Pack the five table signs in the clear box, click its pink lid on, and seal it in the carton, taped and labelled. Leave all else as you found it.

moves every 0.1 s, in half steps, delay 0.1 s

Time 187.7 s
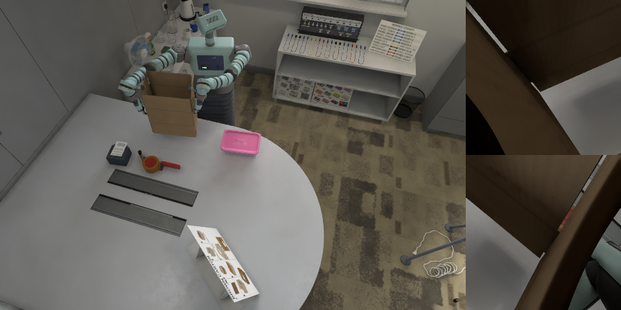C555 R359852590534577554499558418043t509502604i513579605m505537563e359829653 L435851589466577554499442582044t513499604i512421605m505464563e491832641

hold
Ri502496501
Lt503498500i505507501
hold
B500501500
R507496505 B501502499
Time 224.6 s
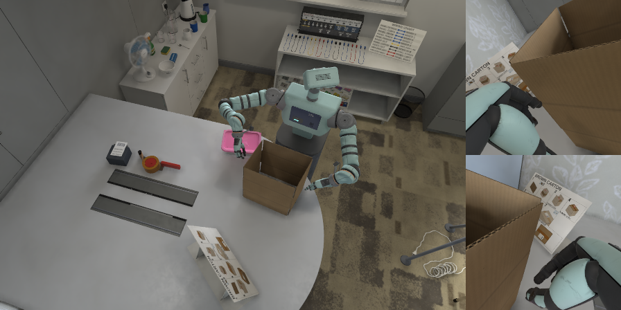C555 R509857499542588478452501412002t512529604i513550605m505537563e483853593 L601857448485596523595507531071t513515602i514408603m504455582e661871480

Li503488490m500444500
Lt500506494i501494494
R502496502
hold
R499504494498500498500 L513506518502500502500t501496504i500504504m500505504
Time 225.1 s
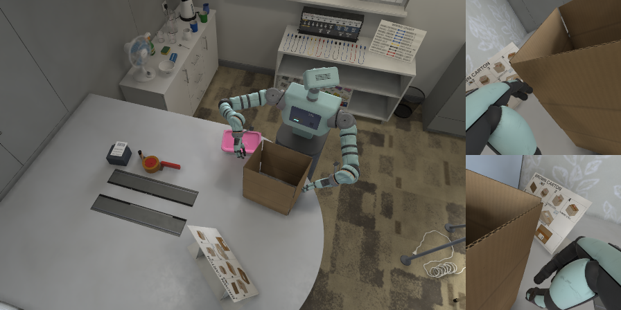C555 R509857499542588478452501412002t512529604i513550605m505537563e483853594 L601857448485596523595507531081t512531589i517390590m503390591e661871480

R495518475497498492500e507532479 L533522552505500503500m500505504
R493528461495498491500e512544468 L549536576506498503500i500505504m500505504
R492530457493498491500 L554540584508498503500t500497502i500506505m500505504
R492530457492498489500 L554540584510500503500i500505504e566554539
R490532457492498489500 L554540584510500503500t500498501m500503502e561554546
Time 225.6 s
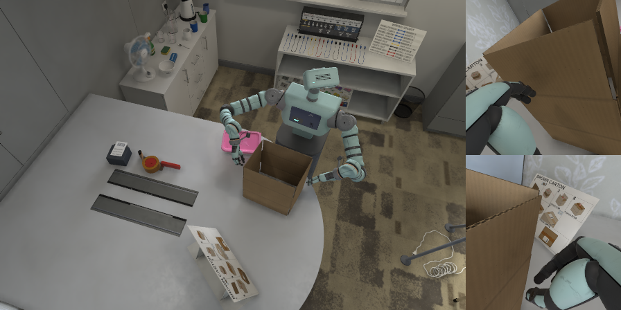C555 R507864490549584475454501411002t512529604i513550605m505537563e485861588 L611865465482595526594509533081t513526594i517397596m503397597e674882485

R490534459493498491500 L545540579510500503500t500497502e555550549
R499532464495498493500 L530540569508500503500t500497502e539546547
R508528473 L511534553506500501500t499500500i500502501e517538536
R518522481498502498500 L490524532t500497501i500504502m500503501e494526519
R519514489 L480514517t500499501i501500500m500499500e485514506
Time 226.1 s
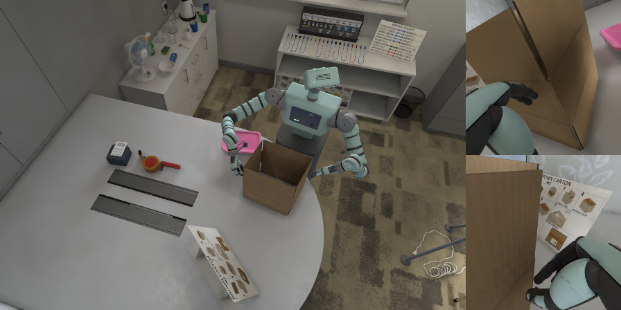C555 R508874479555579473456500410002t512529604i513550605m505537563e490870580 L618877483479592532593509535081t513523596i517401598m503399598e686897499

R515506494 L483506510i500499499m500499500e486506500
R514500496 L487500510m500499500e488502498
R514496498 L489496510e490502497
R506494501 L499494504i501498499
R489492510 L516492496i501498499
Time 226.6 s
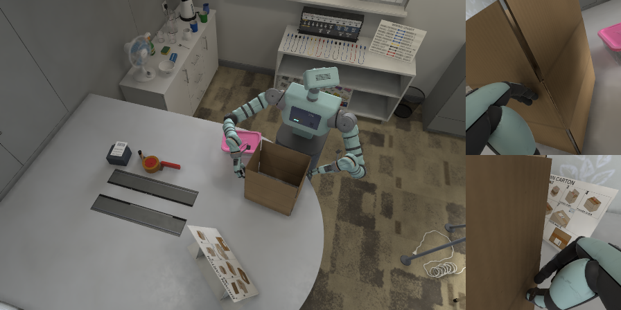C555 R511875478556579473455500411002t512529604i513550605m505537563e491870579 L615877485480592532593509535081t513522597i517400598m503399598e683898498

R478486519500500502500 L522486481
R484476528503500504500 L507476465498500498500
R493468535503500508500 L489466447495500497500e473464463
R499460540503500510500 L472456429492500497500e451456454
R504456544506498511500 L461448419490500497500e441448450
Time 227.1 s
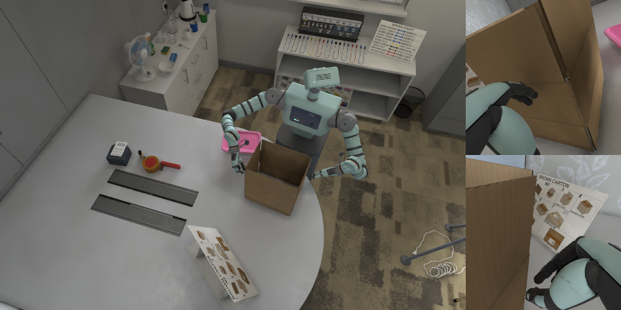C555 R508868486551582474455499411002t512529604i513550605m505537563e487865585 L614870472481594530594508534081t513522597i518399597m503399599e680889491

R506454546508498511500 L457448419490500497500e437444454
R508454547508500511500 L459448419490498499500i500501500e434442461
R511452549506500511500 L461446419490498499500e429440467
R507462539505498507500 L467456436492498499500e438450476
R505478520503498504500 L484478472494498499500
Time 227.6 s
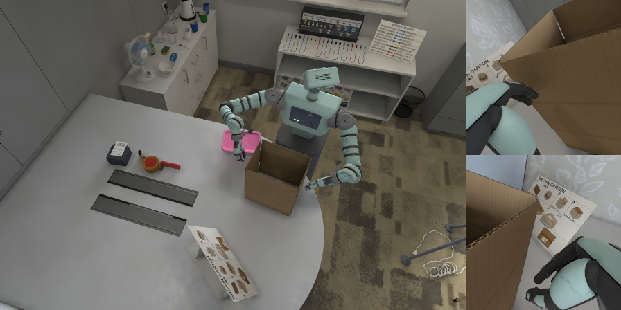C555 R509857497543588479456500410002t512529604i513550605m505537563e483855591 L603857450483596524594508533081t513522597i518400597m503399599e663873480

hold
R502496502 L502496502
hold
hold
hold
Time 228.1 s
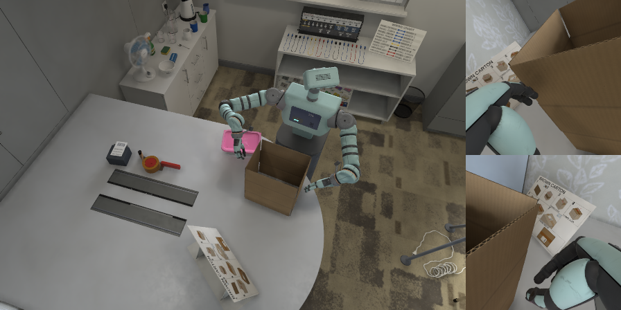C555 R509857498542588479456500410002t512529604i513550605m505537563e483854591 L603857449483596522594508534081t513522597i518400597m503399599e662873480

L500498500
R502498502
hold
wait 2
Le522488497
Le552470493
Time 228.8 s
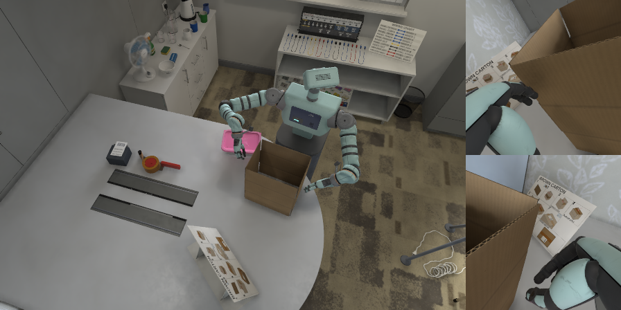C555 R509857498542588479456500410002t512529604i513550605m505537563e483854591 L602857448483596522594508534081t513522597i518400597m503399599e664871480

L502496502e564460493
R502498502 Le562454496
Le561448500
Le557440502
Le549442505
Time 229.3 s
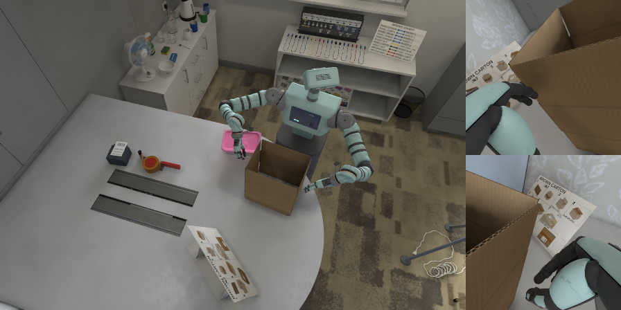C555 R509857497542588479456500410002t512529604i513550605m505537563e483854591 L602857448484596522594508534081t513522597i518400597m503399599e681857479

hold
L502496502
hold
hold
R504488497500500498500 L483486510499514510500
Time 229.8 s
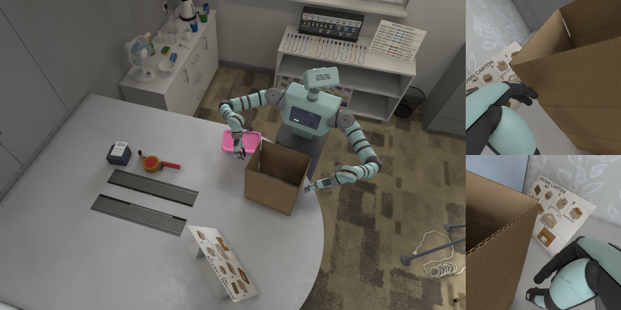C555 R509857497542588479456500410002t512529604i513550605m505537563e483854591 L602857448483596522594508534081t513522597i518400597m503399599e684854480

R509480493 L466472517498526518500
R509476491497500496500 L458468518499530520500
R509478489 L458468520501530520500
R509478489497500496500 L458470520501530520500i500499500
R509478491 L458470520499530520500
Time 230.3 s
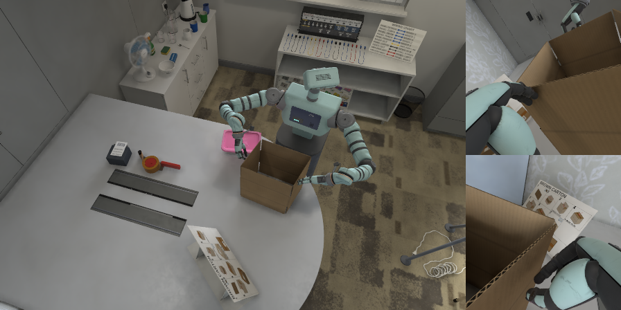C555 R511852494545587478456500410002t512529604i513550605m505537563e484852588 L592850452474593527597524510081t513522597i518400597m503399599e676855478

R509478491497498496500 L458470520499530520500
R509478491 L458470520501528520500
R513478490498500498500 L458472520500526518500
R519482489 L460476520500522514500
R526490486500500498500 L462488519499512506500
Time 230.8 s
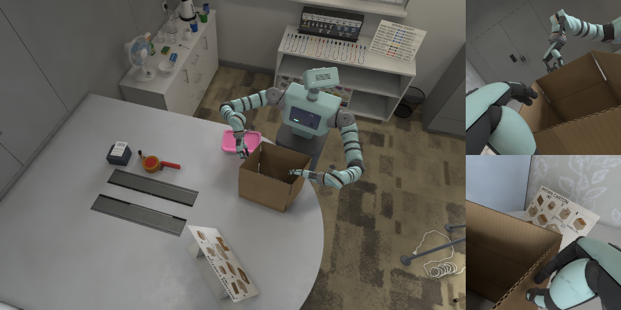C555 R514846490547585477456500410002t512529604i513550605m505537563e486849582 L579842458466587536589542482081t513522597i518399597m503399599e658854476

R534496485500500500500 L465498521498504500500
R537500487500500502500 L468502520497502494500
R535504487501500504500i499501501 L470506520497504490500
R535506487503500504500 L468510520494504489500
R535510487503500504500 L466514521494502489500
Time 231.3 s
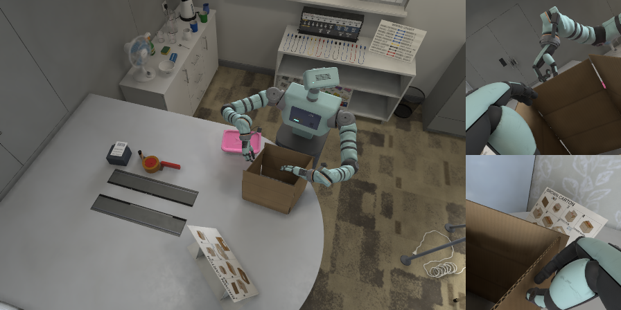C555 R523847486545586478456500410002t512529604i513551606m505537563e488848576 L569843463473590535591536477081t514523597i518399597m503399599e650851477

R534516485503500506500i500499500 L466518519494502489500
R534522485503498506500 L464524519494504487500t498499500
R533530487503498506500i500498499e513518476 L466530519494504487500t497498500
R527536488503500506500e511522480 L468534520496504486500t496498501
R519546491503500508500e510524485 L470538518494504487500
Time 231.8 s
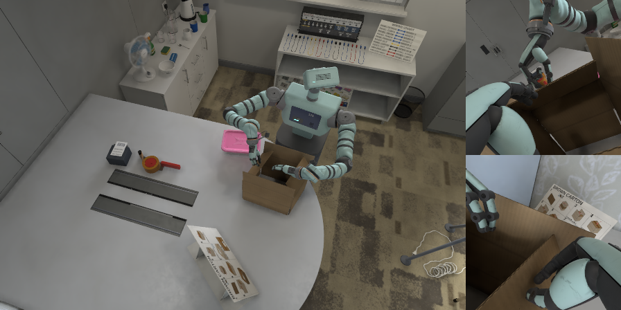C555 R531854483541589480456500410001t512529604i513548605m505537563e491850570 L560850468487594531594522472081t514522596i518399597m503399599e641849479

R512554496505500507500 L472544516494504487500
R504554501505500507500i499503501 L476550515494504485500t497498501
R500548502503500508500i499504501 L480552513494504485500
R496536503503500506500i499504501 L485552510494504487500
R496526503503500504500i500501500 L493550507494502489500
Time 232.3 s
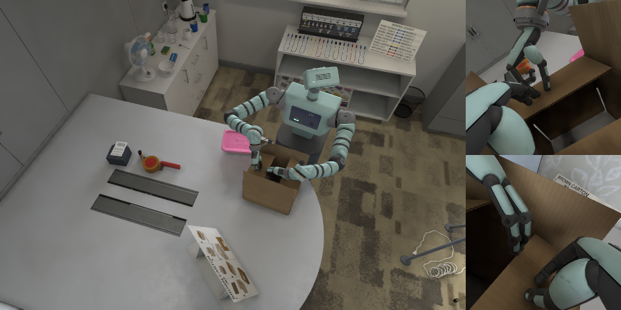C555 R532866482535592483456500410003t514528604i513550605m505537563e491855570 L554862471502596527594507468081t511522597i518399597m503399599e634849481

R498516500 L499544504497502492500t500499501
R500506500t498500500 L500536502499502496500t501499500
Rt497501500 L502520502500500498500t502499500
Rt498501500 L504508501
Rt500501500
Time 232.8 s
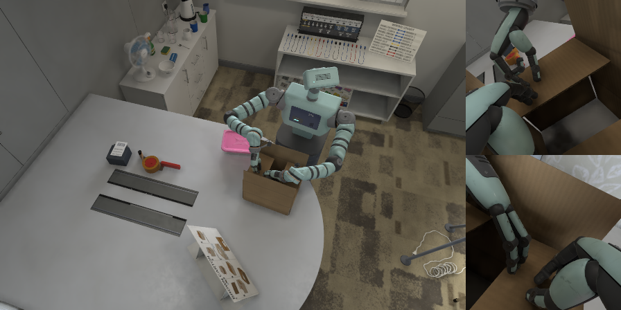C555 R531869482534593484456500410002t512529604i513550605m505537563e491856571 L553871471509597524594500466081t511521597i518399597m504399598e631852482

Rt501500500
R503490506 Lt502500500
R511456519
R519420534 Lt502500501m499501500
R522406541 Lt503500501
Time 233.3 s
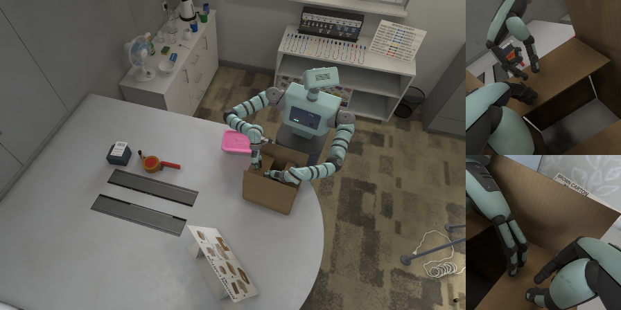C555 R533860486534593483456500410002t513529604i513550605m505537563e490850571 L553871471508597524594500466081t512522597i518399597m504399598e632852482

R524404545500498502500 Lt502500501
R534416546501496504500 Lm498500501
R544430544499492506500e506450499 L504502501
R557446547497490508500e509458495
R569462547497486510500 Lt501499500
